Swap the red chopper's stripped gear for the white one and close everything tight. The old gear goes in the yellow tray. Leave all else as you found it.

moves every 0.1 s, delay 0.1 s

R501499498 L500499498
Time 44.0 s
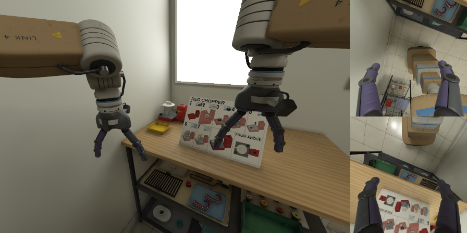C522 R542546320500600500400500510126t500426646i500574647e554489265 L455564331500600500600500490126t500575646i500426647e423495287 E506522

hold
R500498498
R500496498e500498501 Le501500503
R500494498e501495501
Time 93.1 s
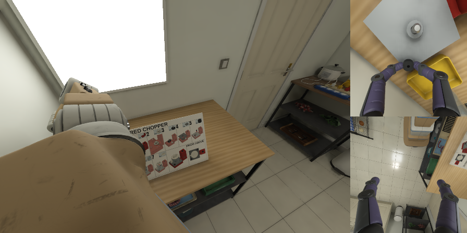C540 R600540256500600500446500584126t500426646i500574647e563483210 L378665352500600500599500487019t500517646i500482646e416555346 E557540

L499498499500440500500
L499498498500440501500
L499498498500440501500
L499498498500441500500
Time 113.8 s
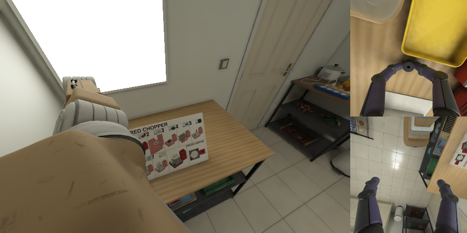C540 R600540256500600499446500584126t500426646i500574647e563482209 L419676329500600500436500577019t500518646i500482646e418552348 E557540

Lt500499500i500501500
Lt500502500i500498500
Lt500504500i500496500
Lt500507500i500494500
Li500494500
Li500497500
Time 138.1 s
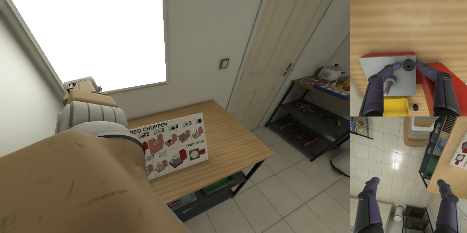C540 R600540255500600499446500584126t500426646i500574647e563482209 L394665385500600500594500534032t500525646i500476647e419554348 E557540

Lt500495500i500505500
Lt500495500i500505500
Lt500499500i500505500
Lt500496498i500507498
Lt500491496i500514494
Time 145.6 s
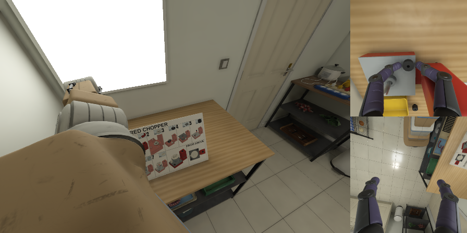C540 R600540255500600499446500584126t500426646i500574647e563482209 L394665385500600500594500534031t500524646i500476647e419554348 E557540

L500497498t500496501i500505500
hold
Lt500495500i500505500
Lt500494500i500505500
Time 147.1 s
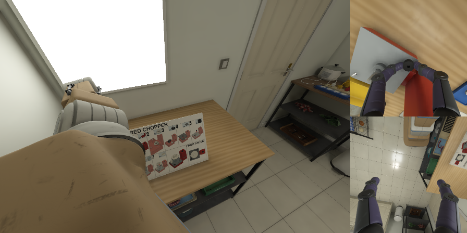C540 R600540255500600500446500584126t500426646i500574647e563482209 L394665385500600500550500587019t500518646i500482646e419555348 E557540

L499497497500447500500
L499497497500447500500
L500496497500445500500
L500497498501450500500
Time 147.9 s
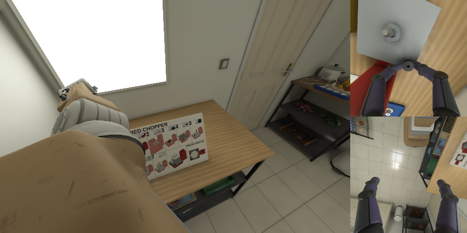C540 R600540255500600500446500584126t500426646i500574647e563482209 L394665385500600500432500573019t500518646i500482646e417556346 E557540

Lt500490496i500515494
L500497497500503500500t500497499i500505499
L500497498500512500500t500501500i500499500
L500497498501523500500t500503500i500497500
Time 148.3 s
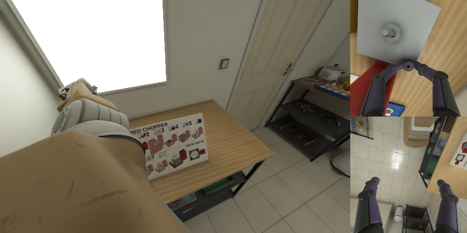C540 R600540255500600499446500584126t500426646i500574647e563482209 L394665385500600500433500574019t500518646i500482646e417556346 E557540

L500497497501539500500t500505500i500495500
L500497497500552500500t500506500i500496500
L501497498500559500500t500504500
L501497498500561500500t500501500
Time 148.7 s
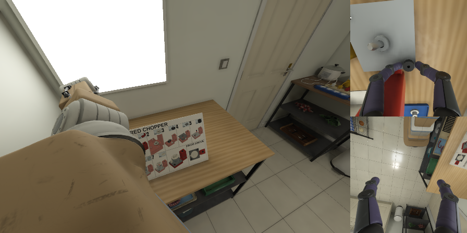C540 R600540256500600500446500584126t500426646i500574647e563482209 L393665385500600500480500598030t500523646i500477647e418555347 E557540

L500498497500560500500
L500498497501561500500
L500498498501560500500
L500497498500557500500
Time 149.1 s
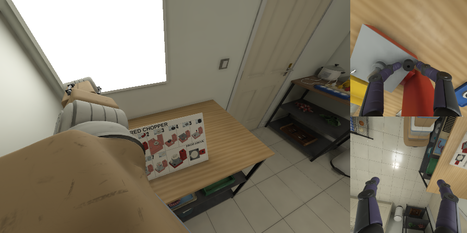C540 R600540255500600499446500584126t500426646i500574647e563482209 L394665385500600500563500578032t500524646i500476647e419554348 E557540

L500497498500536500500
L500498498500513500500
hold
L500498498500500500500
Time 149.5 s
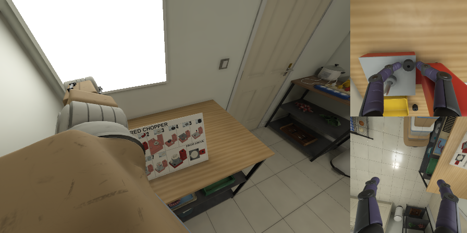C540 R600540255500600500446500584126t500426646i500574647e563482209 L394665385500600500594500534032t500524646i500476647e419554348 E557540

L500497498
Lt500495500i500506500
hold
Lt500495500i500506500
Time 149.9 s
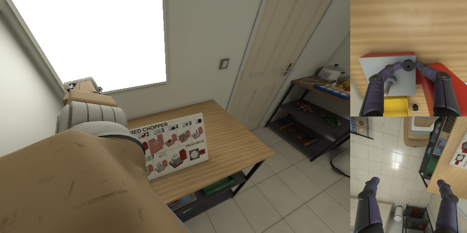C540 R600540255500600499446500584126t500426646i500574647e563482209 L394665385500600500594500533027t500522646i500478647e419554348 E557540

Lt500495500i500503500
Lt500497499i500505498
Lt500493497i500513495
Lt500489495i500520492
Lt500487495i500520492
L500497498500496500500i500520492
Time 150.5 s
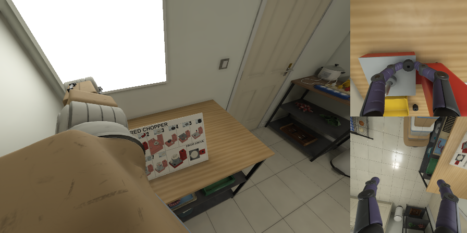C540 R600540255500600499446500584126t500426646i500574647e563482209 L394665385500600500594500533020t500519646i500482646e419554348 E557540

L500497498500478500500
L500497498501459500500
L500497498501448500500
L500497498500446500500
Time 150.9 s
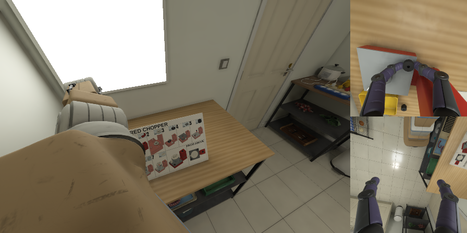C540 R600540255500600499446500584126t500426646i500574647e563482209 L394665385500600500580500560020t500518646i500482646e419554348 E557540

L500497497500446499500
L500497497500446500500
L500497498500446500500
L500497498500446500500
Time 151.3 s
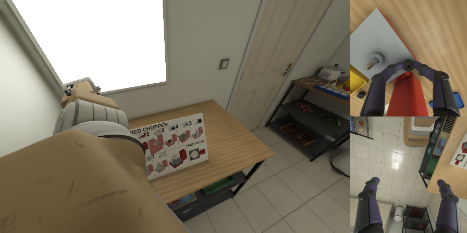C540 R600540255500600499446500584126t500426646i500574647e563482209 L394665385500600500513500599020t500518646i500482646e419555348 E557540

L500497498500447500500
L500497498500449500500
L500497498501467500500
hold
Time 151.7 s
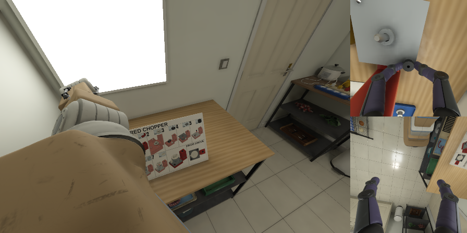C540 R600540256500600500446500584126t500426646i500574647e563482209 L394665385500600500441500580020t500518646i500482646e417556347 E557540

hold
hold
Lt500494498i500510497
L500497498500503500500t500499500i500501500
L500497498500512500500t500502500i500498500
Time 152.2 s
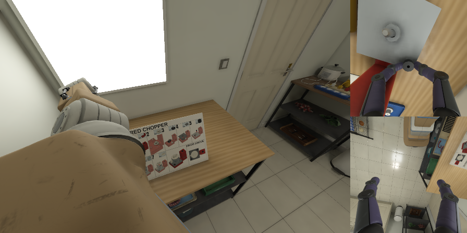C540 R600540256500600499446500584126t500426646i500574647e563482209 L393665385500600500432500573020t500518646i500482646e417556346 E557540

L501497498500523500500t500504500i500496500
L500497497500540500500t500505500
L500497497500552500500t500503500
L500497497500559500500t500502500i500498500
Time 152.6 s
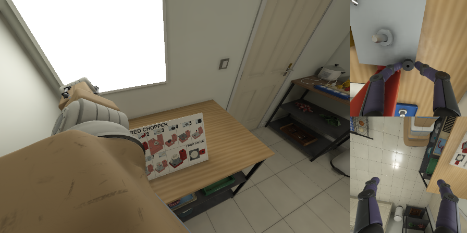C540 R600540256500600499446500584126t500426646i500574647e563482209 L394665385500600500460500592028t500522646i500478647e418555347 E557540

L500497497501559500500
L500498497501561500500
L500498498501561500500
L500497498500560500500
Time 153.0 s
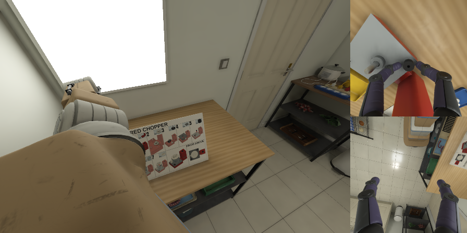C540 R600540255500600500446500584126t500426646i500574647e563482209 L394665385500600500546500589031t500524646i500476647e419554348 E557540

L500497498500557500500
L500498498500536500500
L499498498501512500500
hold
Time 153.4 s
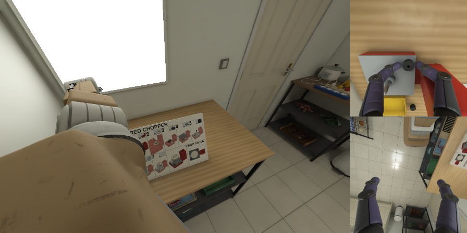C540 R600540255500600499446500584126t500426646i500574647e563482209 L394665385500600500594500535031t500524646i500476647e419554348 E557540

L500497497500500500500
hold
hold
Lt500495500i500506500
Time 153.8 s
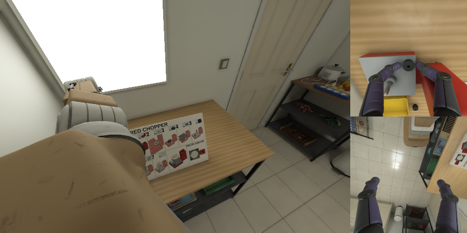C540 R600540255500600499446500584126t500426646i500574647e563482209 L394665385500600500594500534031t500524646i500476647e419554348 E557540

hold
Lt500495500i500506500
Lt500495500i500506500
Lt500498500i500504499
Lt500494498i500511496
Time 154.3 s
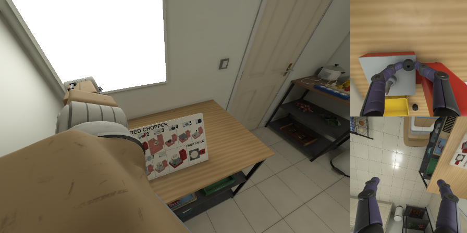C540 R600540255500600499446500584126t500426646i500574647e563482209 L394665385500600500594500534021t500519646i500481648e419554348 E557540

Lt500489495i500518492
Lt500487494i500520491
L500498498500497500500t500486495i500521492
L500497498500478500500i500520492
L500497498500458500500t500487495
L500497498501448500500
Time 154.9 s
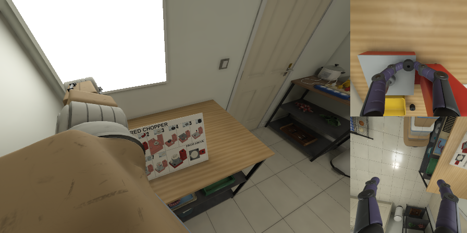C540 R600540255500600499446500584126t500426646i500574647e563482209 L394665385500600500589500545019t500518646i500482647e419554348 E557540

L500497498501448500500
L500497498500447500500
L500497498500446500500
L500497497500445500500
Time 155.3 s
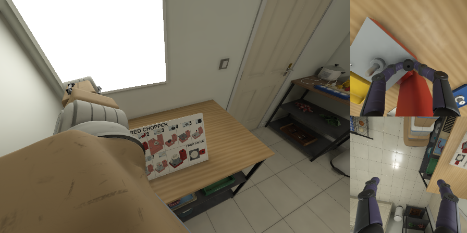C540 R600540255500600500446500584126t500426646i500574647e563482209 L394665385500600500533500594018t500517646i500482647e419554348 E557540

L500497497500447500500
L500498497500446500500
L500497497500450500500
L500497497500467500500
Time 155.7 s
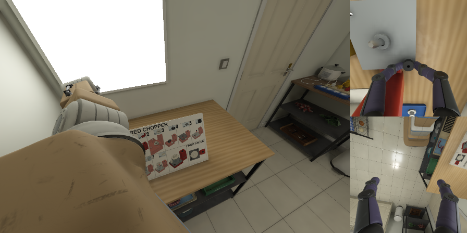C540 R600540255500600499446500584126t500426646i500574647e563482209 L394665385500600500456500590018t500517646i500482647e418554347 E557540

hold
hold
hold
Lt500493498i500511497
L500497497500504500500t500499500i500501500
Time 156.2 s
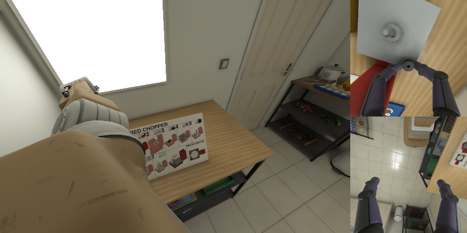C540 R600540255500600499446500584126t500426646i500574647e563482209 L394665385500600500432500574018t500518646i500482647e418555347 E557540

L500497497500521500500t500502500i500498500
L500498497500541500500t500504500i500496500
L500498497500553500500t500505499i500495499
L500498498500555499500t500505500
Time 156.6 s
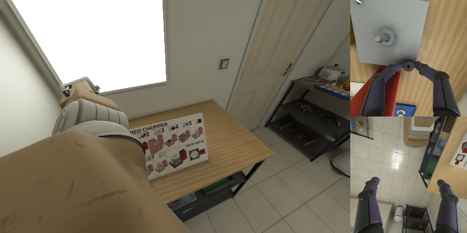C540 R600540255500600500446500584126t500426646i500574647e563482209 L393665385500600500457500590024t500521646i500480647e418554347 E557540

L500498498501535500500t500503500
L500497497501514500500t500501500i500499500
L500497497
hold
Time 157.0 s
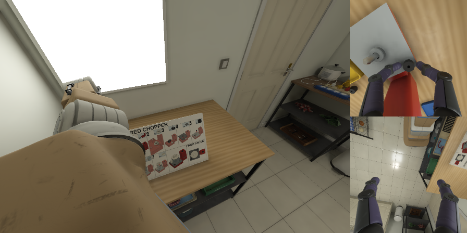C540 R600540255500600499446500584126t500426646i500574647e563482209 L394665385500600500509500600032t500525646i500476646e419554348 E557540

hold
Lt500496500i500504500
hold
Lt500496500i500504500
Lt500496500i500504500
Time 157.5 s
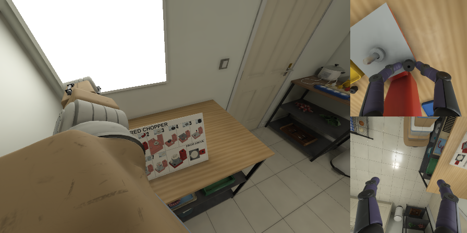C540 R600540255500600499446500584126t500426646i500574647e563482209 L394665385500600500509500600027t500522646i500479646e419554348 E557540

Lt500496500i500504500
Lt500501500i500504500
Lt500498499i500503499
Lt500493497i500510496
Lt500487495i500516493
Lt500486495i500518493
L500497498500496500500
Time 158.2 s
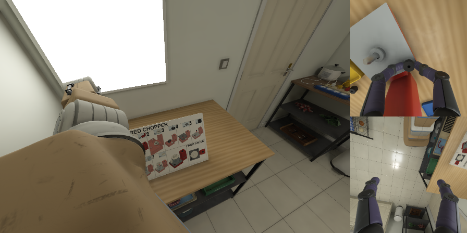C540 R600540255500600499446500584126t500426646i500574647e563482209 L394665385500600500508500600019t500519645i500483646e419554348 E557540

L500497498500477500500
L500497497500456500500t500488496
L500497497500445500500i500518493
L500497497500447500500
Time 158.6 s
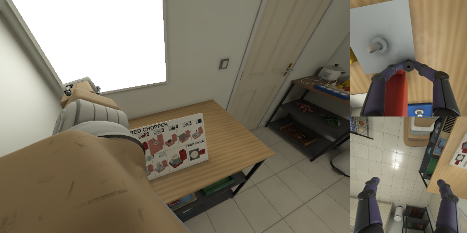C540 R600540255500600499446500584126t500426646i500574647e563482209 L394665385500600500466500594019t500518645i500483646e418555348 E557540

L500497497500467500500
hold
L500497497500498500500
hold
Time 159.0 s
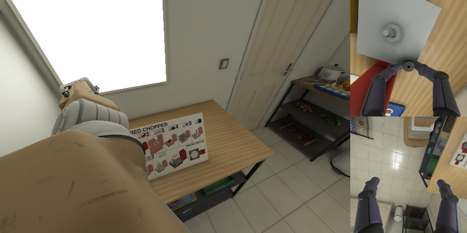C540 R600540255500600499446500584126t500426646i500574647e563482209 L394665385500600500432500574018t500518646i500483646e418555347 E557540

Lt500491497i500513495
Lt500497499i500505499
L500497498500502500500t500501500i500499500
L500497498500508500500t500503500i500497500
L500497497501518500500t500504500i500496500
L500497497501535500500
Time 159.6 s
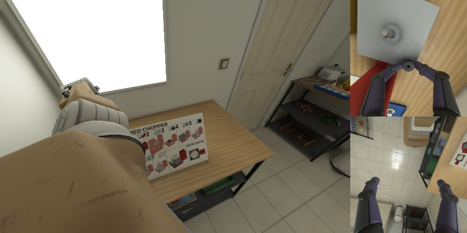C540 R600540255500600500446500584126t500426646i500574647e563482209 L393665385500600500436500577023t500520646i500481646e418555347 E557540

L500497497500551500500
L501497498500560500500t500501500i500498500
L500497498500562500500t500501500
L500498498500560500500t500501500
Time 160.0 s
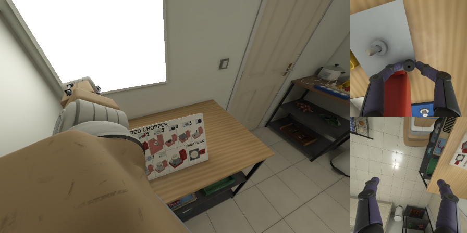C540 R600540255500600499446500584126t500426646i500574647e563482209 L394665385500600500497500600029t500523646i500478646e419554348 E557540

L500498498500560500500i500499500
L500497498501561500500
L500497498501556500500
L500498497500536500500
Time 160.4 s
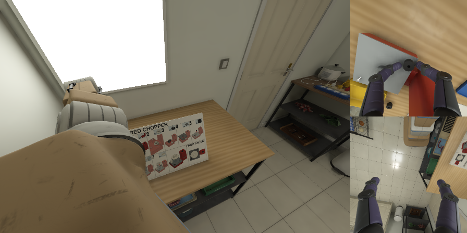C540 R600540255500600499446500584126t500426646i500574647e563482209 L394665385500600500575500566031t500524646i500477646e419554348 E557540

L500498498500513500500
L499498498500502500500
hold
hold
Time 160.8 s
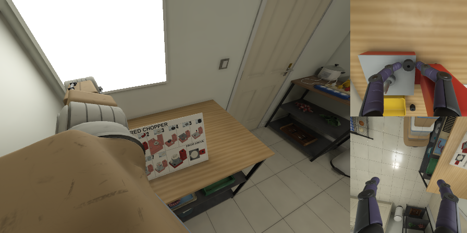C540 R600540255500600500446500584126t500426646i500574647e563482209 L394665385500600500592500538031t500524646i500476646e420554349 E557540

L500497498500501500500t500496500i500505500
hold
Lt500496500i500505500
L499498498500497500500t500496500i500505500
